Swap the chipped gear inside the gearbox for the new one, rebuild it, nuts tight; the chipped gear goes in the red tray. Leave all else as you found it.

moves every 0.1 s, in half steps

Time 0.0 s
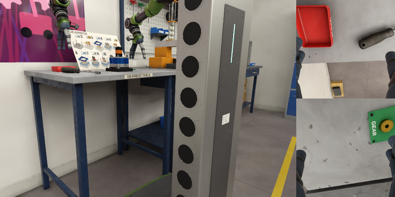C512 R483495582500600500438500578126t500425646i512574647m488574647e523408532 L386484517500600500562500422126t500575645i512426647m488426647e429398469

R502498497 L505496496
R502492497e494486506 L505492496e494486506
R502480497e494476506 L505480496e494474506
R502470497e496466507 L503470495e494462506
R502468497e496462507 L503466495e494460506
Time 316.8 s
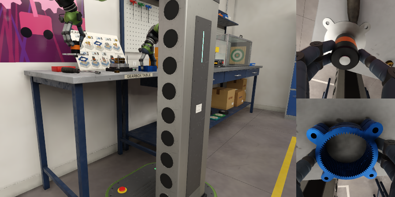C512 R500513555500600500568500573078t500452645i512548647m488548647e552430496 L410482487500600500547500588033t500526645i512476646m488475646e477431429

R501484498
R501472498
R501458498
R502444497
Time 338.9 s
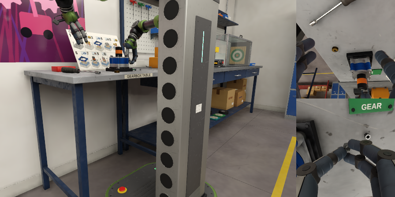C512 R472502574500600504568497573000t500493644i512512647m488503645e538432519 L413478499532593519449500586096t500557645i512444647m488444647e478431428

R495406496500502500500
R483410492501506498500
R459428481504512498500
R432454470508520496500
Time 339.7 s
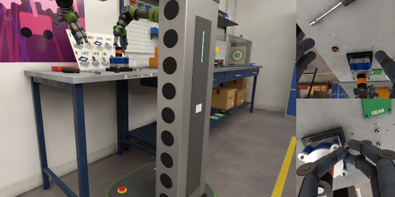C512 R454484567505599511580490560000t500493644i512512647m488503645e535432520 L413478499532593519449500586096t500557645i512444647m488444647e478431428

R415498430504508501500
R436496429502494501500
R460498441502478501500
R481496457500458503500t500506498i500487495
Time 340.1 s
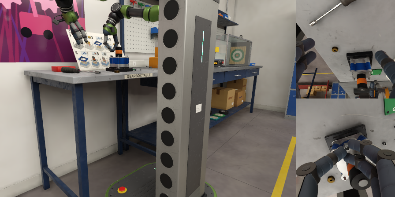C512 R442484556505599513580488559000t500493644i512512647m488503645e531432521 L413478499532593519449500586096t500557645i512444647m488444647e478431428

R495498473499444502500
R505498481499436502500
R508498486500434500500
R510498487500436500500
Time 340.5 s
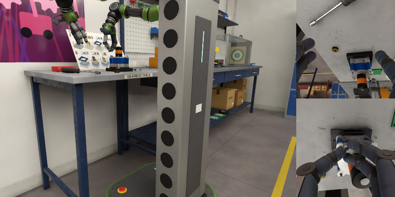C512 R442484552500599514556488582000t500492645i512511647m488502645e529432521 L413478499532593519449500586096t500557645i512444647m488444647e478431428

R510496487500442500500
R510496490498448499500
R510496490498456499500
R509498492498462499500
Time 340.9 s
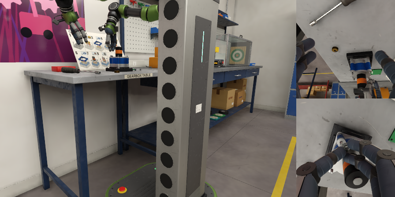C512 R443484551496599513528489595000t500492645i512511647m488502645e528431522 L413478499532593519449500586096t500557645i512444647m488444647e478431428

R508498493500470500500
R505500494500478500500
R504498495500486500500
hold
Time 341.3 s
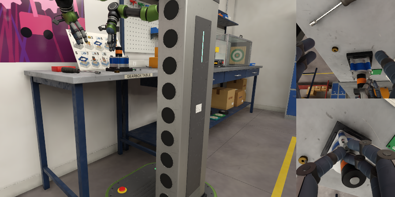C512 R444484550494599512514489598000t500492645i512511647m488502645e527431523 L413478499532593519449500586096t500557645i512444647m488444647e478431428

R504498498500496500500
hold
hold
hold
R501500498
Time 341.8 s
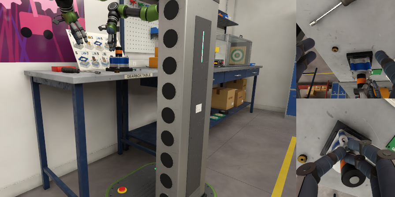C512 R444484550494599512513489599000t500492645i512511647m488502645e527431523 L413478499532593519449500586096t500557645i512444647m488444647e478431428

R501504498
R501508498499500502500
R501512498
R502514497
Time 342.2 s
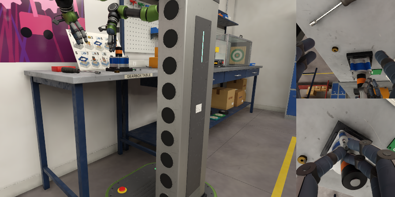C512 R444485550494599512513489599000t500492645i512511647m488502645e527431523 L413478499532593519449500586096t500557645i512444647m488444647e478431428

R502514497499500502500
R502514497
R501514498
R503514500
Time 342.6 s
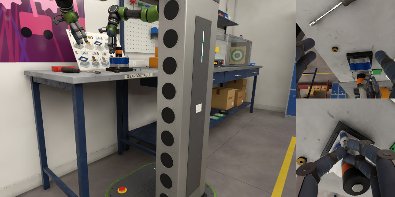C512 R444488549493599511513490599000t500492645i512511647m488502645e527431522 L413478499532593519449500586096t500557645i512444647m488444647e478431428

R503514500
R503514500
R501514498
R501512498i500487494
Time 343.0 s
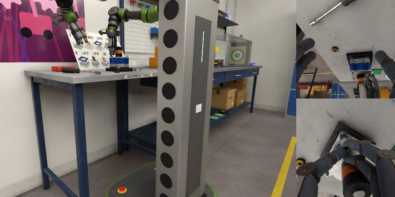C512 R444490549493599511513490599000t500492645i512511647m488502645e527431522 L413478499532593519449500586096t500557645i512444647m488444647e478431428

R501508498
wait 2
Rt500506498i500489495
Rt500503499i500495498m500499500
Rt500499500i500501500m500501500
Rt500498500i500502500m500502500
Rt500497500i500502500m500503500
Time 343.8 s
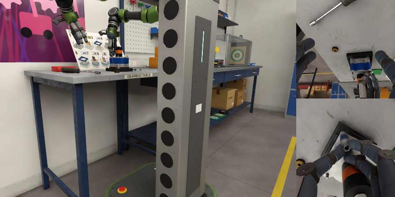C512 R444491549493599511513490599001t500490645i512513647m488503645e527431522 L413478499532593519449500586096t500557645i512444647m488444647e478431428

Rt500496500i500503500m500505500
Rt500492500i500507500m500510501
Ri500506500m500510501
Ri500502500m500508502
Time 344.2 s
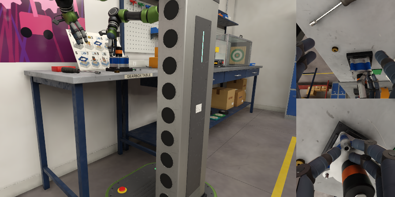C512 R444491549493599511513490599016t500483645i512519647m488513645e527431522 L413478499532593519449500586096t500557645i512444647m488444647e478431428

Ri500499500m500505501
Ri500498500
R501490498
R500478500
R498470503500512500500m500501500
